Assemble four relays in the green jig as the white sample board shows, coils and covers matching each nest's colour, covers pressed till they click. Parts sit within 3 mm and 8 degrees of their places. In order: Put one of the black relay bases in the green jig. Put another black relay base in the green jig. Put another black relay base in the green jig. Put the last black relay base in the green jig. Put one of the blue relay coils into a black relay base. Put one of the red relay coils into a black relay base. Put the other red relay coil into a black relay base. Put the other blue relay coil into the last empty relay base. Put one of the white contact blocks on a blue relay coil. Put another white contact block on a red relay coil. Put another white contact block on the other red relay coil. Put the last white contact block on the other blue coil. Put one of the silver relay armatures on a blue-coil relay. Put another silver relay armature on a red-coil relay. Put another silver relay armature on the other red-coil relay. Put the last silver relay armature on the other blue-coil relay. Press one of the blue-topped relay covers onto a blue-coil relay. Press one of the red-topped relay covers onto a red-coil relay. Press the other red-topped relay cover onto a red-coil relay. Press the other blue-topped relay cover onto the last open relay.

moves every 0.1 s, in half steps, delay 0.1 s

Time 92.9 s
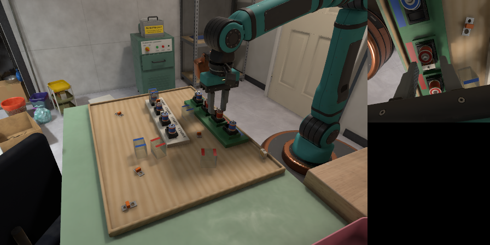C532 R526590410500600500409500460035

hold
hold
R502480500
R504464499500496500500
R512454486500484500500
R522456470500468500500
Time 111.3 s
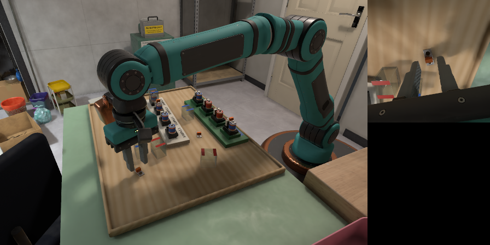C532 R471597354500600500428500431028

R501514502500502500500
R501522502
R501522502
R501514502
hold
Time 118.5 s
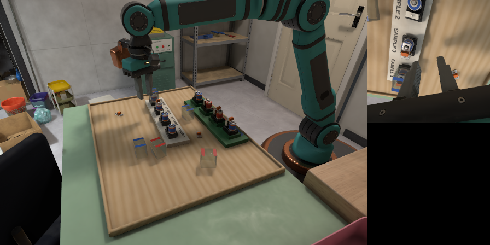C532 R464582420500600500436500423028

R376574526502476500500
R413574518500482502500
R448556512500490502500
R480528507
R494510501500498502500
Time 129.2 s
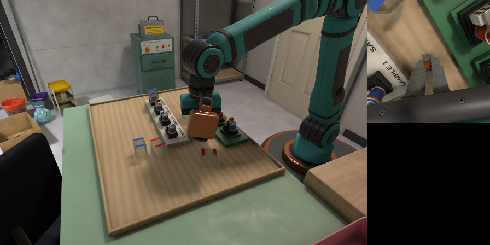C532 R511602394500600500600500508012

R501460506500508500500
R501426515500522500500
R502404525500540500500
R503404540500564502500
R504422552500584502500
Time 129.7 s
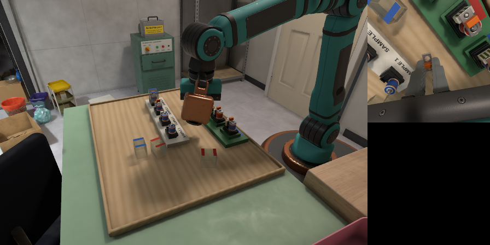C532 R511589396500600500600500491012

R504454561500598500500
R503478564500604500500
R503492564500606500500
R503496564500606500500
R503496564500606500500
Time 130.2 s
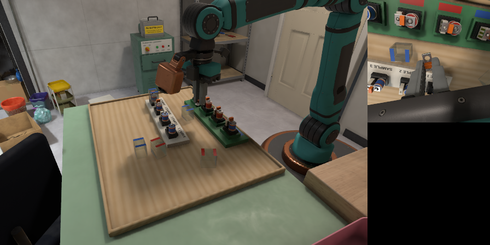C532 R511581409500600500567500425012

R503498564502606500500
R503498564502606500500
R503498564502606500500
R503496564500606500500
R505498565500606500500
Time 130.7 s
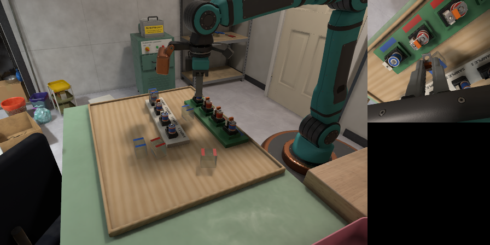C532 R512581423500600500491500400012

R503498564502608500500
R503498563502606500500
R502498558502598500500
R504500552500588500500
R503506540500566500500
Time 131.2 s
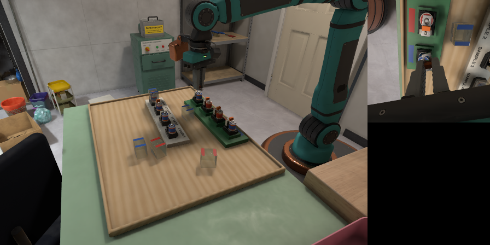C532 R512581437500600500423500437012

R502512527500544500500
R501512515502524500500
hold
hold
hold
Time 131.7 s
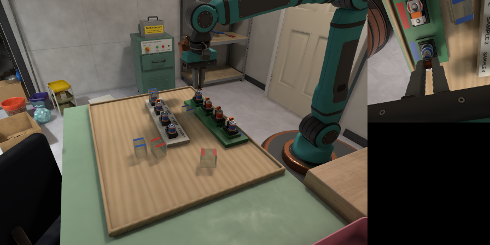C532 R512584441500600500408500460012

hold
hold
hold
R502498499
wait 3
R502504500
R502510500
R502512500
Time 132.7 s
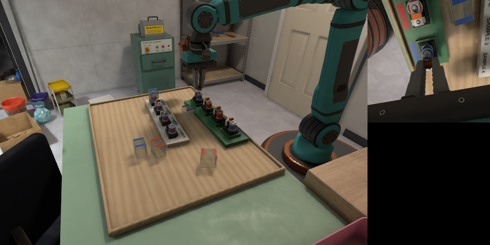C532 R512584441500600500408500460012

R501512502
R501510502
R502508500
R502504500
hold
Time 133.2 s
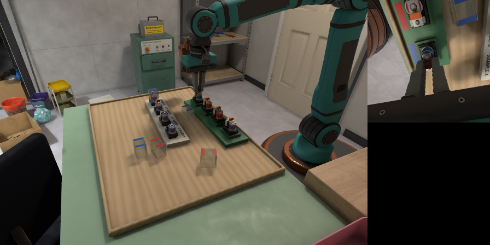C532 R512587441500600500408500460012

hold
R502500500500500500540
R502498500500500500540
R502498500500500500535
hold
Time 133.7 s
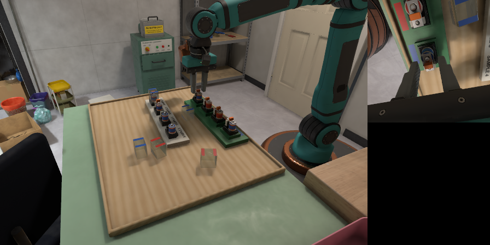C532 R512587441500600500408500460042

hold
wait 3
R500478498500498500500
R496460491500492500500
R481452469500478500500
R467460443500462500500
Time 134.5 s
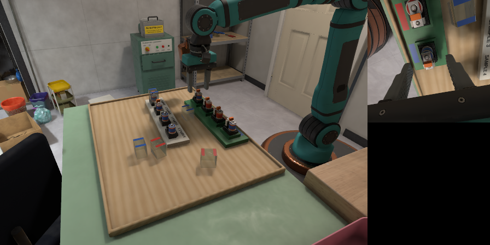C532 R512585440500600500409500458056

R444474408500442500500
R431486385500426500500
R421496368498414500500
R420500363498410500500
R418498361498410500500
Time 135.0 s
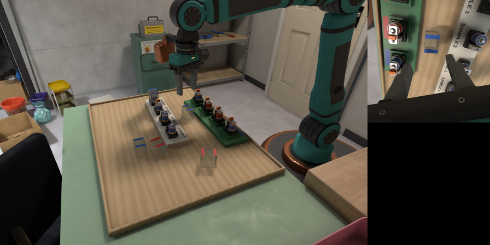C532 R500579421500600501436501423056

R418498363498410501500
R418502363498410501500
R417510365498412501500
R422530370498416500500
R430552382498424500500
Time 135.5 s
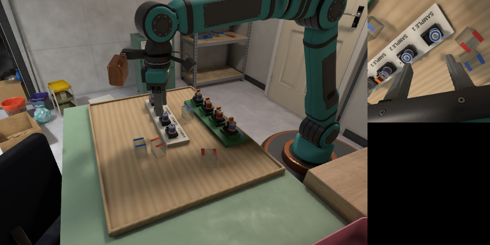C532 R481580390500600500500500400056

R447558411498440500500
R465548440498460501500
R482526471500480502500
R492508490500492502500
R498500500
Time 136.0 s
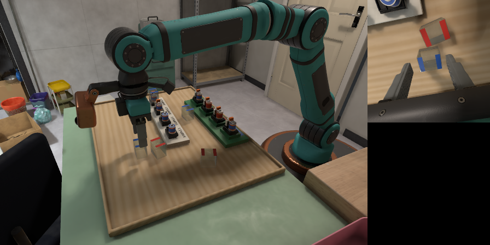C532 R470590371500600500540500409056

hold
hold
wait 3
R501496504
hold
hold
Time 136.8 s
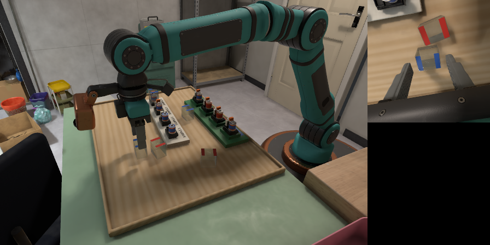C532 R470591371500600500541500409056

hold
R501508502500506500500
R501520502500512500500
R501528502
R501528502
R502520500498502500500
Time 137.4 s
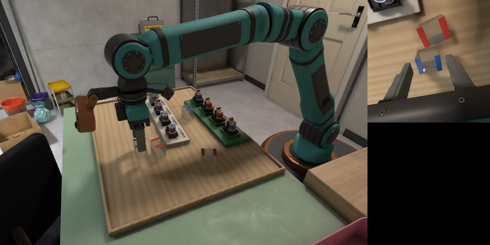C532 R470594371500600500537500407056

R502514500
R501506502
hold
hold
hold
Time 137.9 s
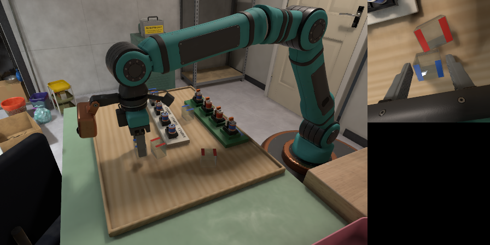C532 R470598371500600500536500407056

R502496500500500500479
hold
hold
R501498502
hold
R501498502500500500494
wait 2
R501478502
R503454503
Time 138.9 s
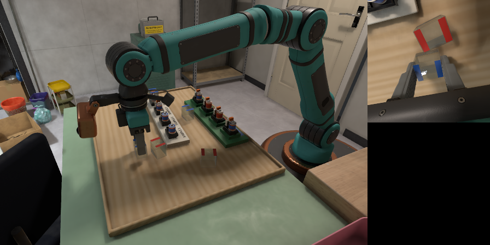C532 R470598371500600500536500407040

R505418503
R515396506
R538404513
R569428523500498500500
R605458534
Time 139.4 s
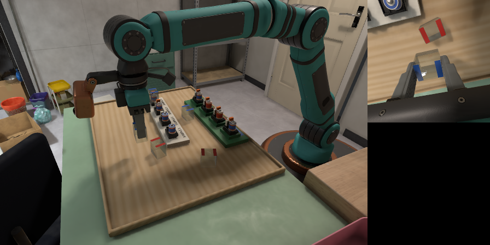C532 R472582372500600500536500407040

R632478540500496500500
R651492547
R657496548500496500500
R657498550
R655496550500496500500
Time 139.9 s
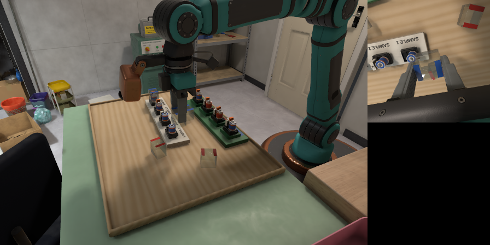C532 R499577380500600500538500408040

R647496546
R634498543
R603500533500498500500
R571504523
R538502511
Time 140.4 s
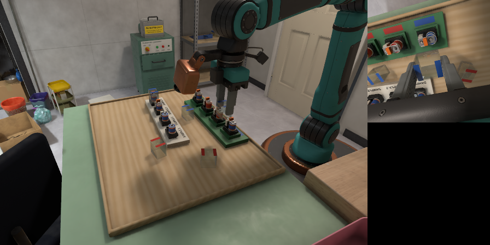C532 R530578390499600500540500408040

hold
R503498503
hold
hold
R501506502
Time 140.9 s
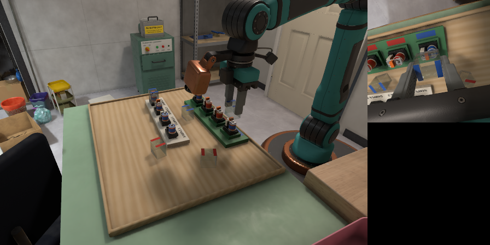C532 R534578391500600500540500408040

R501514502
R501524502
R501530502
R501534502
R501536502
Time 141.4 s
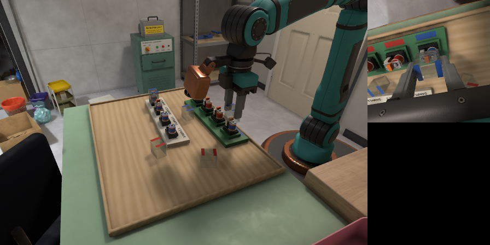C532 R534582391500600500540500408040

R501532502
R503526503
hold
R502504500
hold
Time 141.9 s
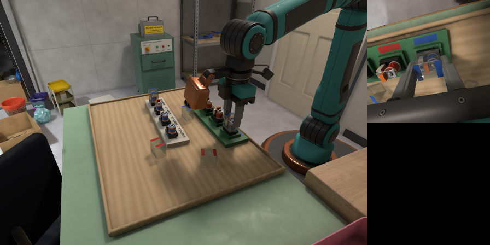C532 R534589391500600500540500408040

hold
R501504502500500500490
R501510502
R501520502
R501528502
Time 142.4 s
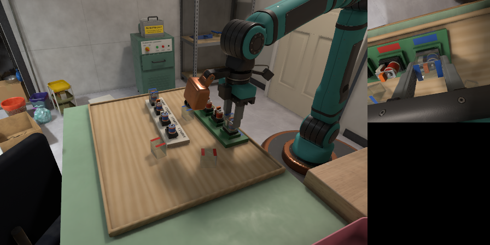C532 R534589391500600500540500408039

R501528502
R501526502
R501514502500500498500
R501504502
R501502502
hold
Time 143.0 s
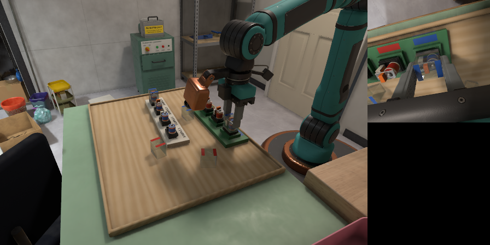C532 R534589391500600500540500409039

hold
R501500502500500500510
hold
hold
hold
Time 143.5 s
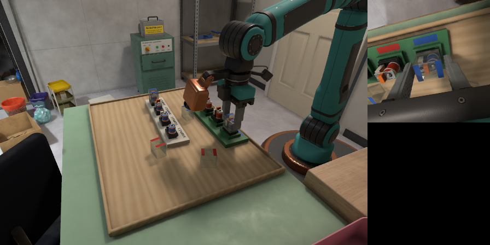C532 R534590391501600500540500408049

hold
hold
R502478500
R502460500
R502450500
R499454498500502500500
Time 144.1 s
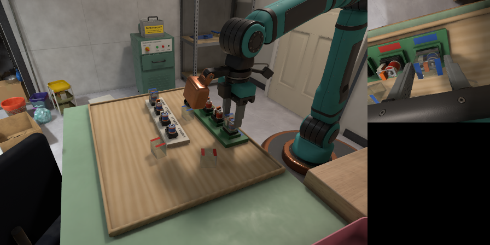C532 R534587391501600500540500408049

R488470483500508500500
R473484458500518500500
R454496427500530500500
R438504401500542500500
R429524386500548500500
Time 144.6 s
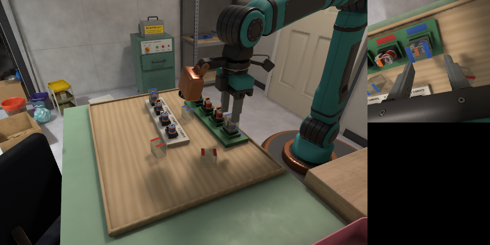C532 R530581385500600500531500405049

R430542388500546502500
R445548413500536502500
R465542442500524502500
R482524473498514500500
R494508490
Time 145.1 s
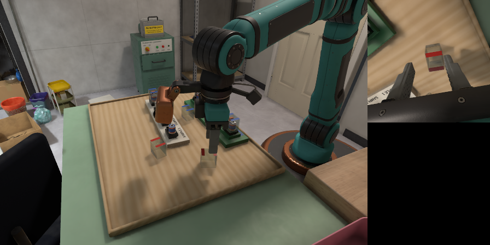C532 R516589363500600501502501400049

hold
hold
hold
R501508502500500502496
R501520502
R502528500
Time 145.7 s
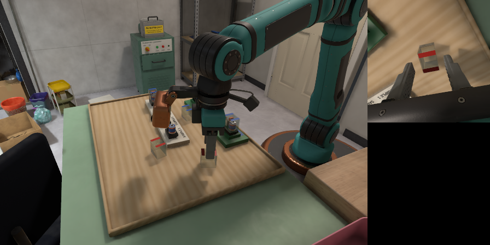C532 R516591362500600500499500400048

R502528500
R501522502
R501514502500500500500
R501506502
hold
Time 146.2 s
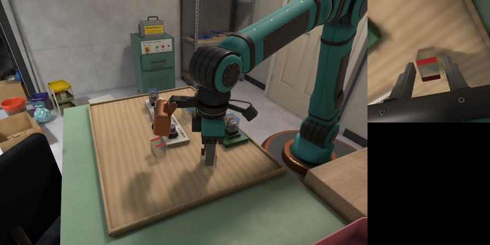C532 R516597362500600500499500400045

hold
hold
R501496502500500500480
hold
hold
hold
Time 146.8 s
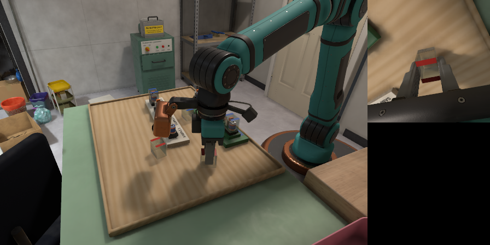C532 R516598362500600500499500400030

hold
R501498502500500500494
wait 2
R501476502
R502452507500504500500
R508416527500518500500
R515394555500538500500
R524398594500564500500
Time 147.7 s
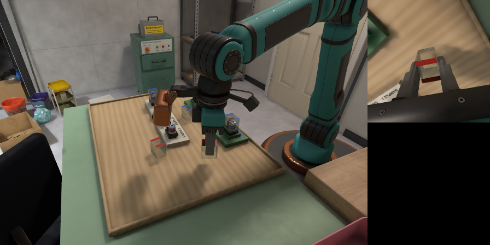C532 R516589364500600500493500400030

R533422625500586500500
R538456647500602500500
R541480654502608500500
R537494645502602500500
R533500625502588500500
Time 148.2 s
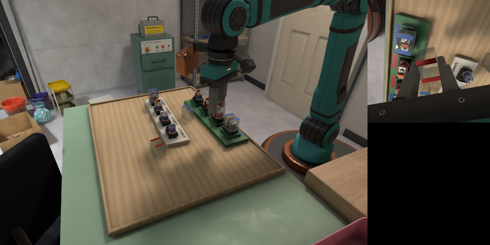C532 R523576392500600499431499428030

R523508590502564499500
R515514557502540499500
R507514529
R503506511500506500500
hold
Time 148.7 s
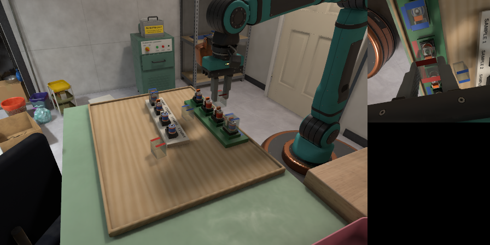C532 R527578407500600500409500459030

hold
R502506500
R501516502
R501526502
R501532502
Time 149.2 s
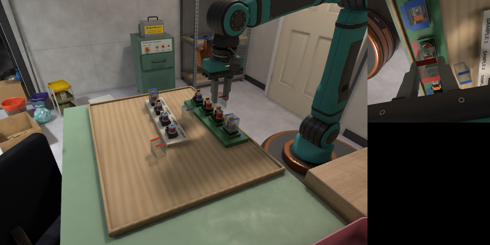C532 R527580408500600500409500459030

R502536500
R502536500
R502532500
R501524502
R501514502
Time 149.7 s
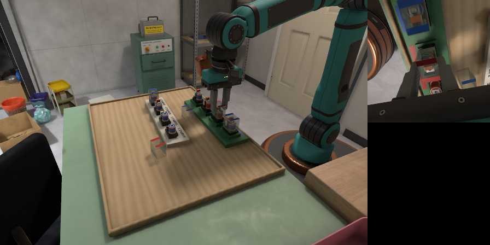C532 R527588407500600500409500459030

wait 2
R501506502500500500490
R501512502
R501520502
R502528500
R502528500
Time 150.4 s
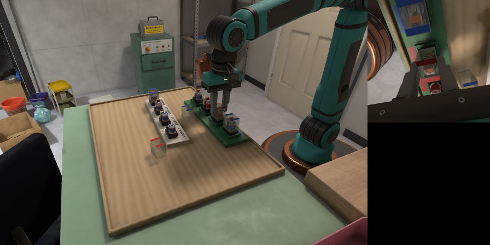C532 R527589408500600500409500459029

hold
R500516502
R500504502
R501502502
hold
R502502500
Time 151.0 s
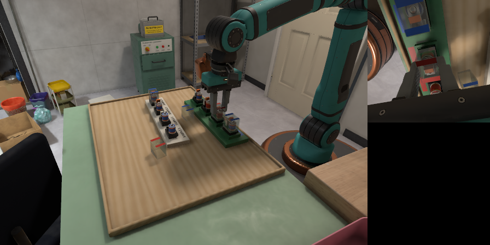C532 R527589408500600500409500459029

hold
hold
R501502502500500500516
hold
hold
hold
